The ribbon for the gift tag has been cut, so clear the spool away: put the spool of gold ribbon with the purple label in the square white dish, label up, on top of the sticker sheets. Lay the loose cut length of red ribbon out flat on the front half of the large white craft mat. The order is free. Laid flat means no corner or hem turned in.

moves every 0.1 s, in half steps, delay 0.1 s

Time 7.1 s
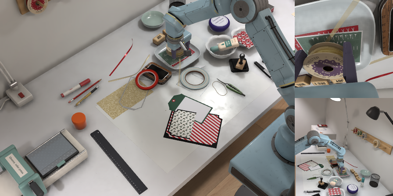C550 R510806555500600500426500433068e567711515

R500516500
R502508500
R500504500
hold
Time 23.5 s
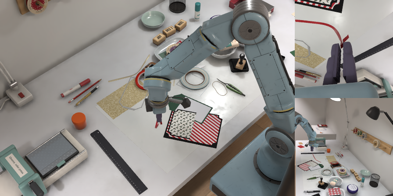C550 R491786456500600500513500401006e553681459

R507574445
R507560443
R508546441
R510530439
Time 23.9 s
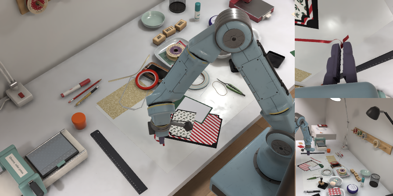C550 R493801444500600500513500401006e542686456

R509518437
R509512435
R508512439
R505522464
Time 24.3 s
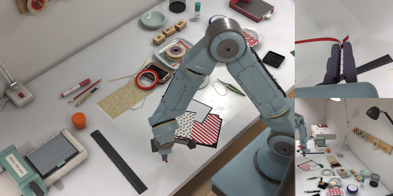C550 R495807429500600500513500401006e535687445

R502532491
R499530506498500500500
R499518506
R499510506
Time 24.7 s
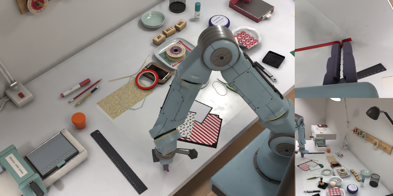C550 R495812426500600500513500401006e532690444

hold
hold
hold
R500506502500500500530
hold
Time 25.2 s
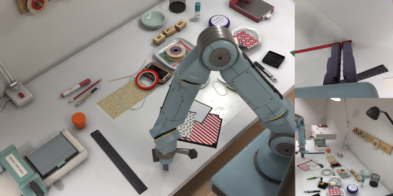C550 R495813427500600500513500401005e531690445

hold
hold
hold
hold
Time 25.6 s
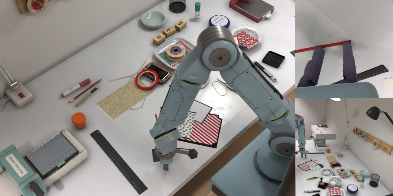C550 R495813427500600500513500401035e531690444

hold
hold
R498494500
R500476500
R500460498
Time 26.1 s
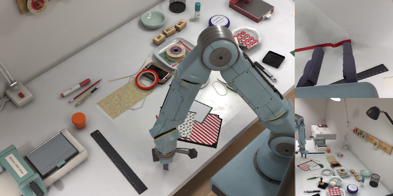C550 R495812427500600500513500401035e532690445

R501452494
R499446486e538476505
R499434474e542472497
R498426462
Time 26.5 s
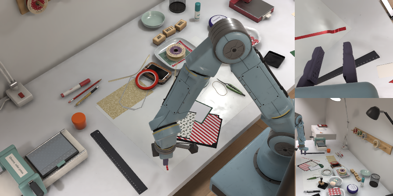C550 R495800425500600500513500401035e539685446

R496420452
R497426456
R497440464
R499466478
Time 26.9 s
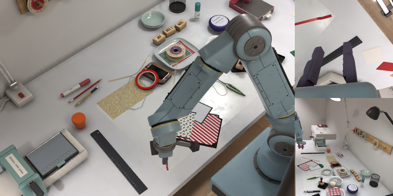C550 R494784415500600500513500401035e549679441

R500486490
hold
hold
hold
